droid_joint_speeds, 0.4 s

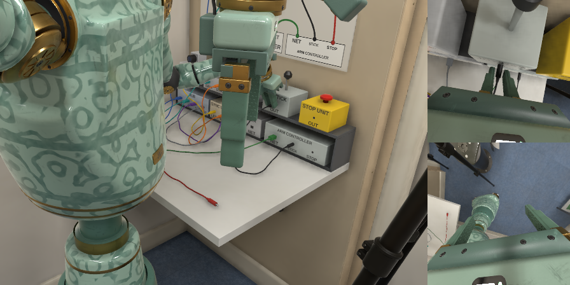R joints 141 64 -118 122 153 -115 92, 349 -297 451, 0 0 -100, 0 -100 0, 110. L joints -8 35 31 107 54 -106 71, 339 605 173, 28 40 -87, 82 -57 0, 19. Torso joints 440. Base. Camera 393 -671 611, -17 89 -43, 98 21 4

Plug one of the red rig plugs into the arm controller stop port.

[0.00, -0.01, 0.00, 0.00, 0.00, 0.00, 0.00, 0.00, 0.01, 0.00, -0.01, 0.00, 0.00, -0.02, 0.02, 0.76, 0.000, 0.000, 0.000, 0.000]
